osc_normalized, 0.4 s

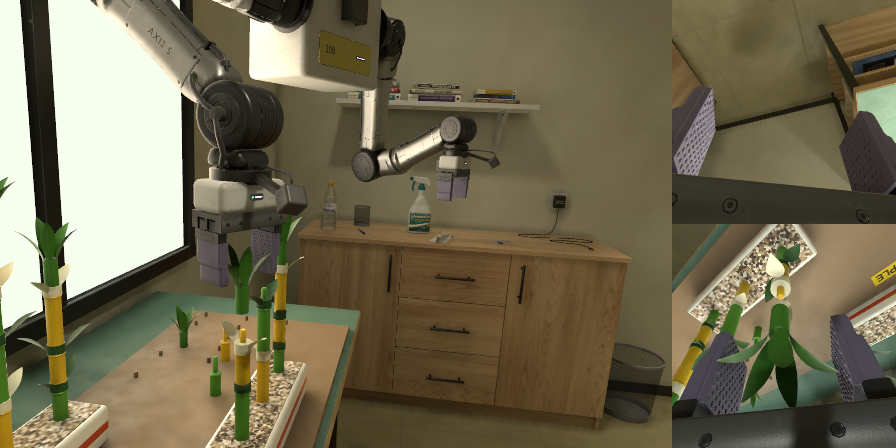R 359 -567 289, -1 0 -100, -3 -100 0, 64. L 273 264 309, 0 0 -100, 0 -100 0, 94. Base. Camera 758 -923 441, -58 79 -18, 80 60 4

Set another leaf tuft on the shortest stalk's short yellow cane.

[0.009, 0.000, -0.007, 0.000, 0.000, 0.000, -0.14, 0.000, 0.000, 0.000, 0.000, 0.000, 0.000, -1.00, 0.000, 0.000, 0.000]
